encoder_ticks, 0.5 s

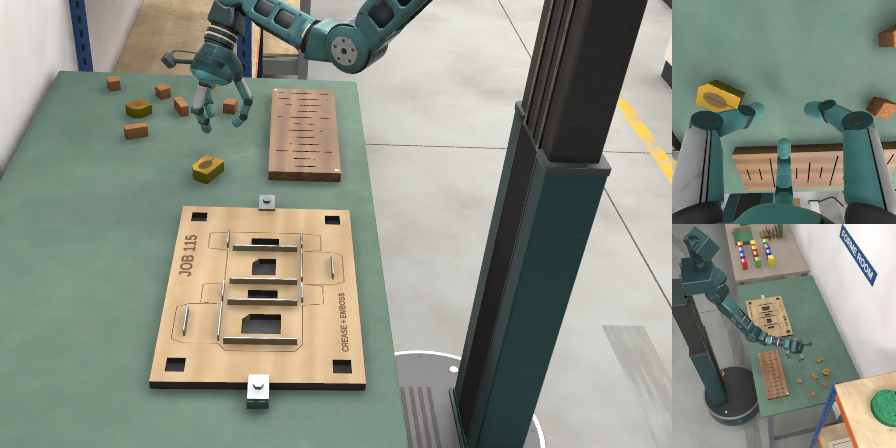R joints 34 29 73 41 -100 97, 499 -199 69, 0 0 -100, -54 -84 0, 55, tips 0 -35 152, 31 18 153, -31 18 152. Torso joints 806. Base. Camera 375 1215 853, -7 -80 -59, -100 4 6
2437,2380,2878,2512,909,3151,55,0,-35,152,31,18,153,-31,18,152,806,0,0,2048

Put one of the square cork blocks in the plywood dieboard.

2520,2379,2900,2450,1090,3408,28,0,-20,149,15,9,148,-15,9,147,806,0,0,2048
